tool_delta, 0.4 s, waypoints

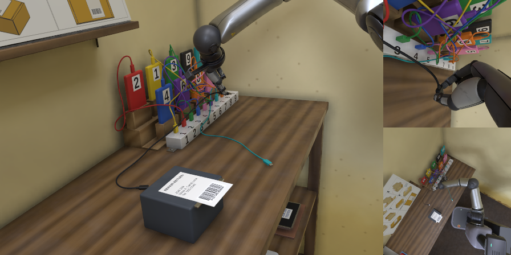R 67 293 985, 42 90 11, -26 0 97, 4, tips 13 28 105, 13 52 105, 6 38 53, -8 36 47. Base. Camera 419, -3 38 93, 100 8 0

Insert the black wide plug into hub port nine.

R500500500500500500496t501508498i501492498m500500501r500500500 B462403453
